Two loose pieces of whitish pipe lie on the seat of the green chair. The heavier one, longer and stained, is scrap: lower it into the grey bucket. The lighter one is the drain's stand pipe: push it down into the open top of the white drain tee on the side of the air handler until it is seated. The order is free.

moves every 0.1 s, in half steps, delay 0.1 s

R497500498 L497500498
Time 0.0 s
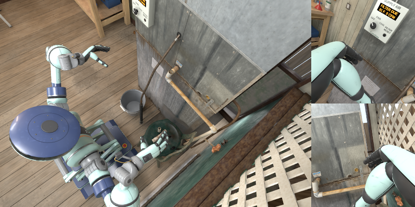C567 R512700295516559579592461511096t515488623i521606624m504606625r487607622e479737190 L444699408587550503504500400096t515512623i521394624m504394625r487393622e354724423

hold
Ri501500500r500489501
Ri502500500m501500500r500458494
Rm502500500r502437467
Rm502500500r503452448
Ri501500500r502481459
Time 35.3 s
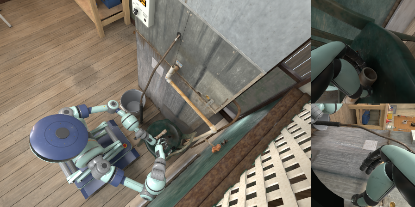C567 R539774295570557543448500585055t515512624i524582625m506582625r490540566e509816224 L526886325541585534436499577031t515479625i524433626m506433626r490460566e431830380

Lt503470491i498513496m499511495
Lt503470490i498514495m499513495r500500497
Li498515495r500500497
Lr500500497
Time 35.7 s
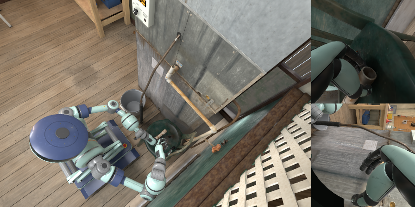C567 R539774295570557543448500585055t515512624i524582625m506582625r490540566e509816224 L526886325540585534436499577027t515475624i524433625m506433625r490460563e431830380

Lr500500497
Lr500500497
hold
Lr500499498
L496498499
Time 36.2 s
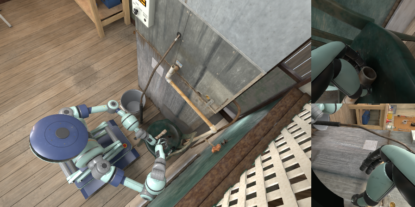C567 R539774295570557543448500585055t515512624i524582625m506582625r490540566e509816224 L526886325541585534436499577027t515475624i524433625m506433625r490460558e431830380

L496496499
Lr500499499
L497498498
hold
Lr500499499
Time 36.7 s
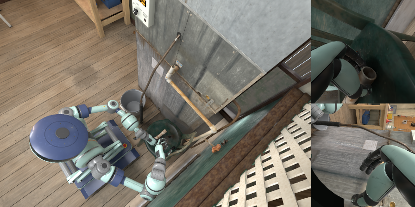C567 R539774295570557543448500585055t515512624i524582625m506582625r490540566e509816224 L526886325540585534436499577027t515475624i524433625m506433625r490458557e431830380

L498482499498498499500
L498452499496492499500
L496424502492484501500
L489406505486478502500
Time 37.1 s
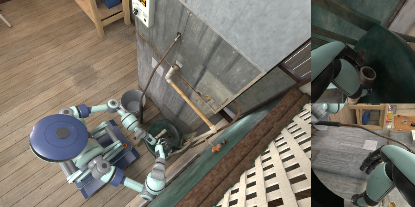C567 R539774295570557543448500585055t515512624i524582625m506582625r490540566e509816224 L526877325538586533432502573027t515475624i524433625m506433625r490457556e432827382

L475412511484474501500e497474528
L456436523483470503500e486480540
L442462532483466503500e472498546
L432482537483466503500e462518546
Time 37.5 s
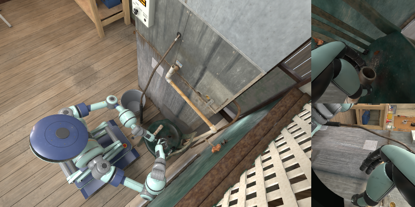C567 R539774295570557543448500585055t515512624i524582625m506582625r490540566e509816224 L519864329531590530419508558027t515475624i524433625m506433625r490457556e430823388

L428492539482468504500e456530545
L426496541480466503500e451532544
L426494541482466502500
L425496540483468503500
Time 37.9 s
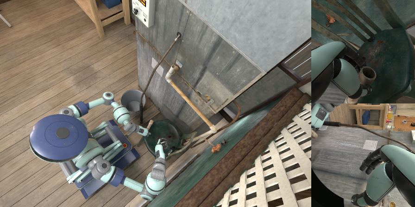C567 R539774295570557543448500585055t515512624i524582625m506582625r490540566e509816224 L503862337523595523407514535027t515475624i524433625m506433625r490457556e421828398

L426496538482468504500
L428496539482466504500
L428496542482466504500
L430498543483468503500e441520531
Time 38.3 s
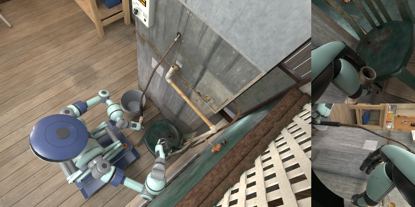C567 R539774295570557543448500585055t515512624i524582625m506582625r490540566e509816224 L487861346516598514401515509027t515475624i524433625m506433625r490457556e410834405

L433500545483468503500e438516532
L436500548482468504500e437516529
L443504552482468504500e431518527
L446508558482466504500e430514526
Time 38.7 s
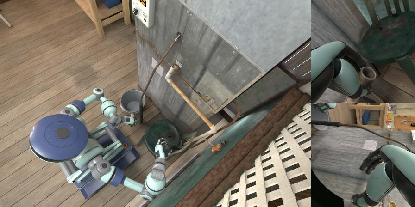C567 R539774295570557543448500585055t515512624i524582625m506582625r490540566e509816224 L473861356512599504402512483027t515475624i524433625m506433625r490457556e397838412

L452510564482466504500
L458512566483468503500
L465518573482468502500
L473522579480468503500
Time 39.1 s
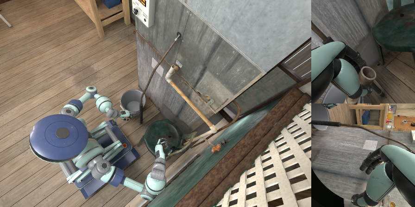C567 R539774295570557543448500585055t515512624i524582625m506582625r490540566e509816224 L463864370510599493409506458027t515475624i524433625m506433625r490457556e381841417

L483528589482466504500
L491532595483466503500e442490512
L501536599483468503500e453488511
L508538602484470501500
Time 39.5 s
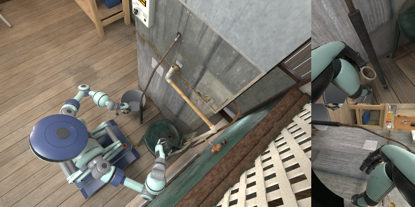C567 R539774295570557543448500585055t515512624i524582625m506582625r490540566e509816224 L460871389511598481423497437027t515475624i524433625m506433625r490457556e365840420

L514538601486472502500
L515540599486474502500
L516538598486474502500
L516538595486474502500
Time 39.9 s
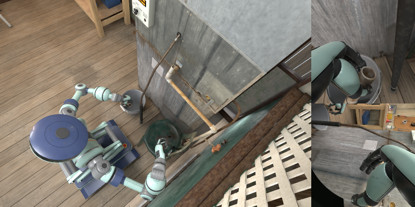C567 R539774295570557543448500585055t515512624i524582625m506582625r490540566e509816224 L463880411514595472437487423027t515475624i524433625m506433625r490457556e359839421

L515534582487476501500
L511526567490480500500
L506516543494488501500
L503506520
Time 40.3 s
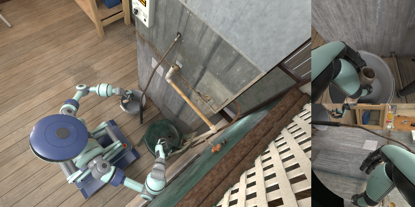C567 R539774295570557543448501585055t515512624i524582625m506582625r490540566e509816224 L466887427518592466451479416027t515475624i524433625m506433625r490457556e360840421

hold
hold
hold
hold
L500526500500498500500
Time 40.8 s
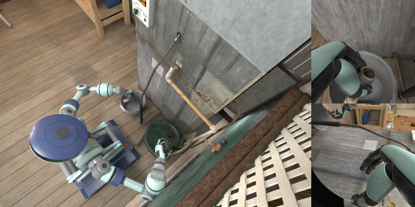C567 R539774295570557543448501585055t515512624i524582625m506582625r490540566e509816224 L466887429518592466451479415027t515475624i524433625m506433625r490457556e361840421

L504558501501496498500t502472490i498516495m500514494e517522487
L506584502
L507596505500496497500
L508600503500496497500
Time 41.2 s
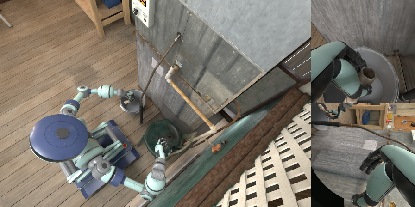C567 R539774295570557543448501585055t515512624i524582625m506582625r490540566e509816224 L468901430519592467453479414027t515475624i524434625m506433625r490457556e362844418

L508604503501496498500
L508602503501496498500
L508602503500496497500e546534464
L508600506501496498500e552530461
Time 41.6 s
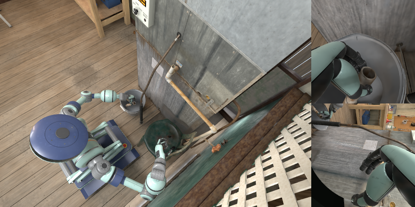C567 R539774295570557543448501585055t515512624i524582625m506582625r490540566e509816224 L470924430521592467455479413027t515475624i524434625m506433625r490457556e367852412

L508600506501496498500e560530457
L506600502501496498500e568528453
L506590502501496498500
L506574499501496498500
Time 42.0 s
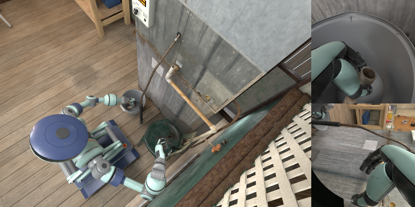C567 R539774295570557543448501585055t515512624i524582625m506582625r490540566e509816224 L471946432523591467457479412027t515475624i524434625m506433625r490457556e377858404

L504558498500496497500
L501540498
L498526499
L497510498
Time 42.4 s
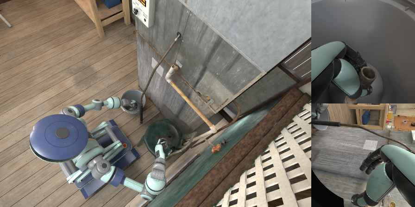C567 R539774295570557543448501585055t515512624i524582625m506582625r490540566e509816224 L473959432525591467458479412027t515475624i524434625m506433625r490457556e390860395

hold
hold
hold
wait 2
Lt504472491i497516495
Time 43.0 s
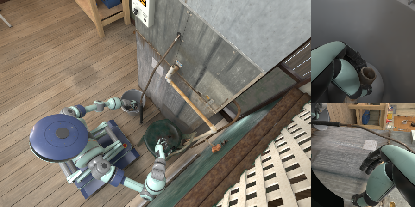C567 R539774295570557543448501585055t515512624i524582625m506582625r490540566e509816224 L473961432525591467458479412027t515475624i524434625m506433625r490457556e395860393

L495488494
hold
hold
hold
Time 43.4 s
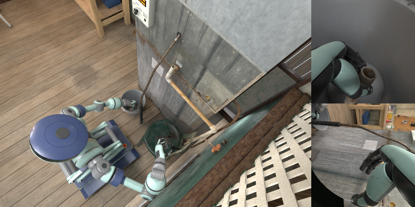C567 R539774295570557543448501585055t515512624i524582625m506582625r490540566e509816224 L473961432525591467458479412027t516476624i524434625m506433625r490457556e395860393

Lt501484496i499509498m500507498
Lt500498500i500501500m500501500
Lt500501500i500499500m500499500
hold
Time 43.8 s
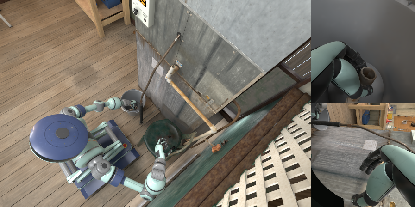C567 R539774295570557543448501585055t515512624i524582625m506582625r490540566e509816224 L473961432525591467458479412030t516477625i524433626m506432625r490457556e395860393

Li500499500m500499500
Lt500501500i500499500m500499500
Lt500504500i500496500m500496500
Lt500507500i500492500m500492500r500502504
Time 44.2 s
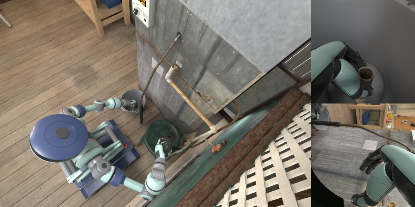C567 R539774295570557543448500585055t515512624i524582625m506582625r490540566e509816224 L473961432525591467458479412032t516478625i524432625m506430625r490457556e395860393

Li500492500r500501505
Lt499503500r500501506
Lr500501506
hold
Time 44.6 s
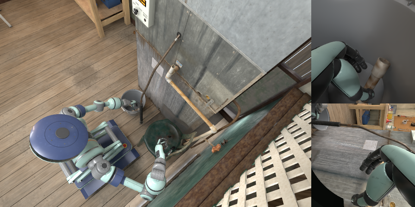C567 R539774295570557543448500585055t515512624i524582625m506582625r490540566e509816224 L473961432525591467458479412046t515484625i524423626m506423625r490459562e395860393

L495484494i500499500m500499500r500501503
L495470494
L495460494
L495452494t500501500i500499500m500499500e466494527
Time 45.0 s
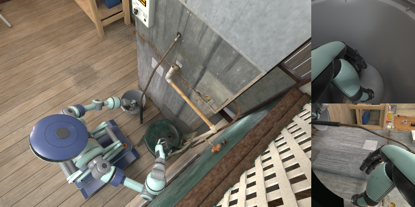C567 R539774295570557543448500585055t515512624i524582625m506582625r490540566e509816224 L473957432525591467458480411047t515485625i524422626m506422625r490460566e391860395

L496434495e460488535
L497414498i500499500e458482539
L498402496500500500500t500501500i500499500m500499500e459478537
L496398495i500499500e466476534
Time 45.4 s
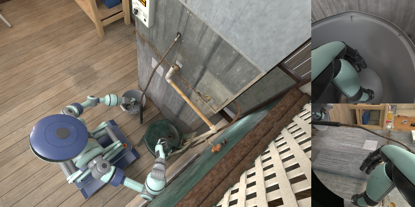C567 R539774295570557543448500585055t515512624i524582625m506582625r490540566e509816224 L473943432525591468459480411049t515485625i524421625m506421625r490460566e379858403

L490398493t500502500i500498500m500498500e467474533
L483400490t500501500i500499500m500499500e465472532
L472404485t500503500i500498500m500498500e460472528
L462408480t500501500i500499500m500499500e457472526
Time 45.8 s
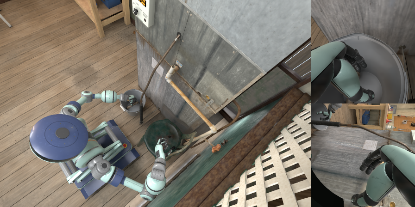C567 R539774295570557543448500585055t515512624i524582625m506582625r490540566e509816224 L470921431525591468459480411052t515487625i524420625m506420625r490460566e368852411

L459414478t500503500i500497500m500497500e456472523
L457422477t500501500i500499500m500499500
L462434480t500503500i500497500m500498500
L470450486i500498500m500498500
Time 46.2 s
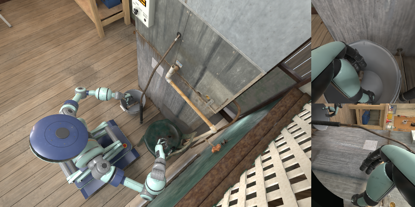C567 R539774295570557543448500585055t515512624i524582625m506582625r490540566e509816224 L462903427526591468459481411056t515489625i524418625m506417625r490460566e356846417

L483472490
L493490495
hold
L500498500
hold
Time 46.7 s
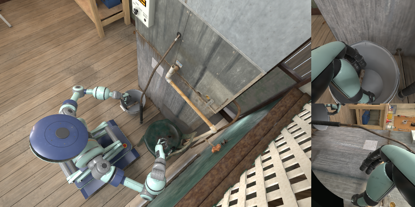C567 R539774295570557543448500585055t515512624i524582625m506582625r490540566e509816224 L459898425525591468458480411060t515491625i524416625m507416625r490460566e352843418

hold
L500500500
hold
L500500500
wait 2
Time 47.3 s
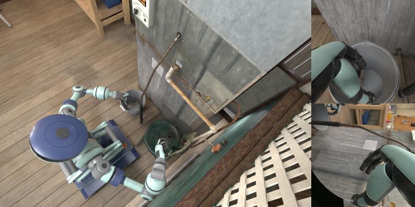C567 R539774295570557543448501585055t515512624i524582625m506582625r490540566e509816224 L459898425525591467458480411060t515491625i524416625m507416625r490460566e352843418

hold
hold
hold
hold
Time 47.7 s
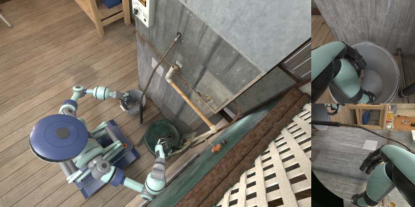C567 R539774295570557543448501585055t515512624i524582625m506582625r490540566e509816224 L459898425525591467458480411060t515491625i524416625m507416625r490460566e352843418

hold
hold
hold
hold
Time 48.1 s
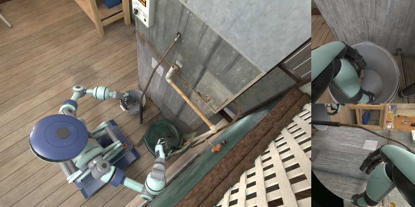C567 R539774295570557543448501585055t515512624i524582625m506582625r490540566e509816224 L459898425525591467458480411060t515491625i524416625m507416625r490460566e352843418

done
